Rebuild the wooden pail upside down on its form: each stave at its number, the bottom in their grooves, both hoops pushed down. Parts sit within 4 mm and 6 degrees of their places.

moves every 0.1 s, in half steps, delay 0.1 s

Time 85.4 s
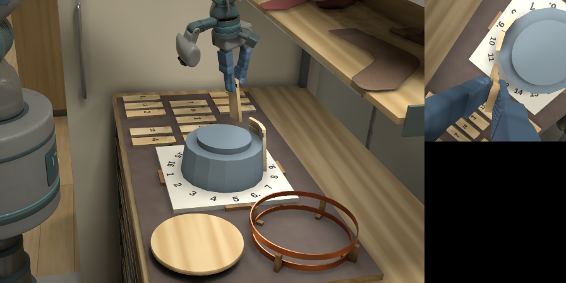C528 R521627562515599507422516440008e431511549

R529540492498462505500
R522534486498464505500
R510522487500472504500
R502512490499480503500
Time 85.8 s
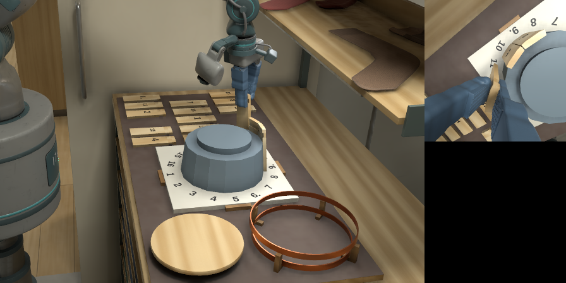C528 R527636561508599509440512421008e442519549

R498502494
R497498497500496500500
hold
R498498501
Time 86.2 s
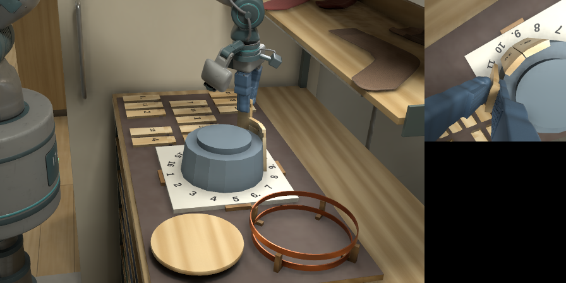C528 R528638559506599509447511416008e444521548

hold
hold
R497516497
R497532493497500499500
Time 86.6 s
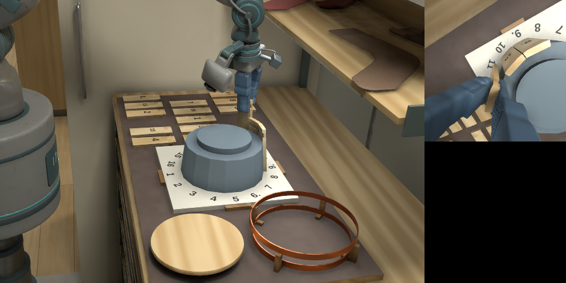C528 R528638559506599509447511416008e444521548

R496542491
R495536493
R494526492499500498500
R497514493
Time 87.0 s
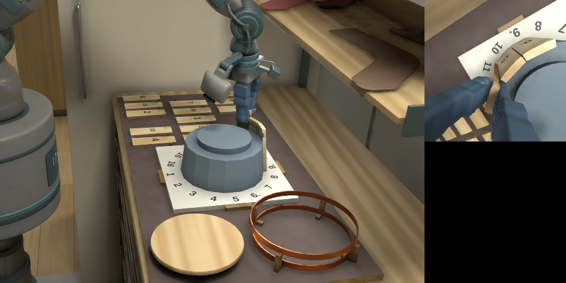C528 R527646558506599508447510416008e447524548

R498506494
R498504496500500500512
hold
hold
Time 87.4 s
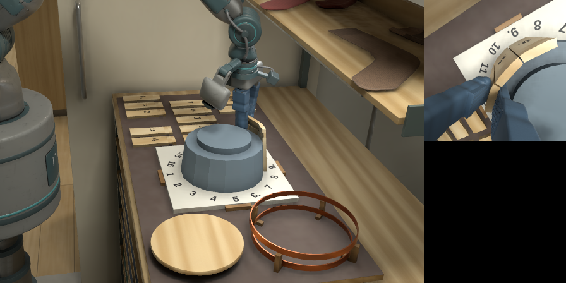C528 R527648557507599508448510416008e448525547

R498498501
hold
hold
hold
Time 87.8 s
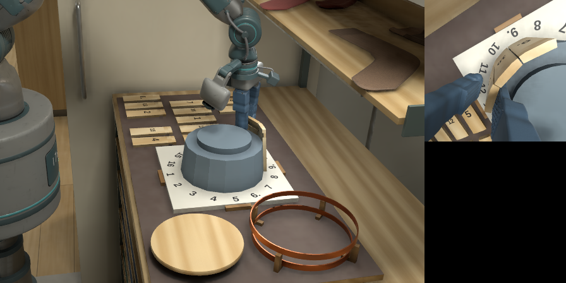C528 R527648557507599508447510416020e448525547

R497498499
R497498497
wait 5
R497496499
hold
R497498499
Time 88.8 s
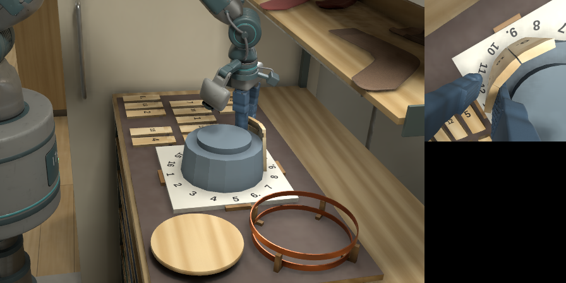C528 R527648556507599508447510416020e448525547

hold
hold
hold
R497486499
R497470497
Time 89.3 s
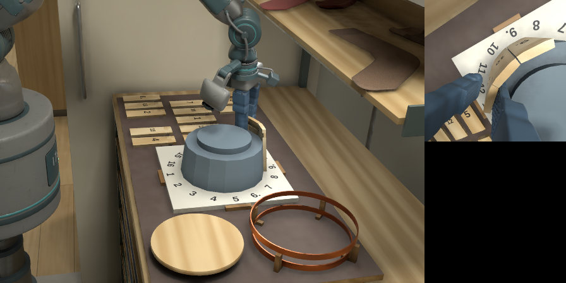C528 R527648556507599508447510416020e448525547

R494448496
R492438501500500500520
R493452531498494494500
R496480567494488492500
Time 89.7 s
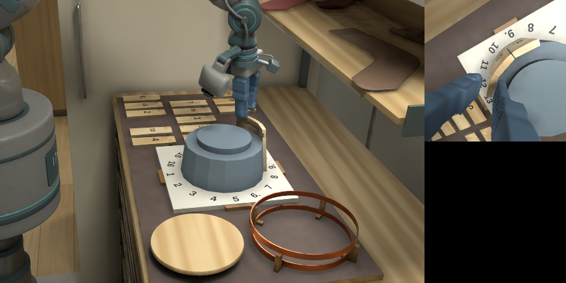C528 R526639556507599508448511415026e444521547

R495506596489480489500
R497516606487476490500
R495526608485472489500
R497530606485470489500
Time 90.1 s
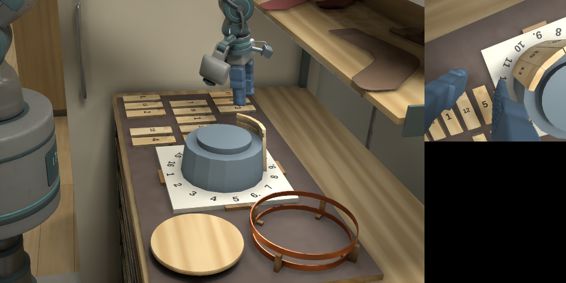C528 R526640575513599502461507408040e442520556

R498534605484470487500
R499534602486470486500
R500536604488468486500
R502536603488468486500
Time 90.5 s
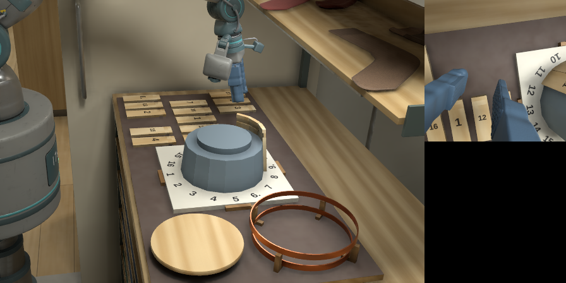C528 R526647596522597494481498402040e443524570

R502536603489468485500
R503534605491470484500
R503532605494472485500
R505530606496472484500
